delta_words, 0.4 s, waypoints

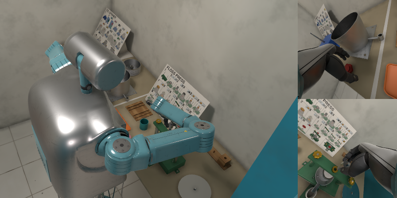R 209 998 896, 0 100 1, 84 -1 54, 21, tips 15 28 124, 24 62 125, 6 65 125. L -194 1189 1292, 0 100 1, -9 1 -100, 68, tips 15 -5 124, 24 -88 126, 6 -88 125. Base. Camera 1264, 7 68 73, 100 -10 0

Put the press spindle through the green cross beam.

R right 0 close 15t502520494i498491497m500490496 L left 40 down 24 away 35 ccw 14t500500500i500500500m500500500 B500500500
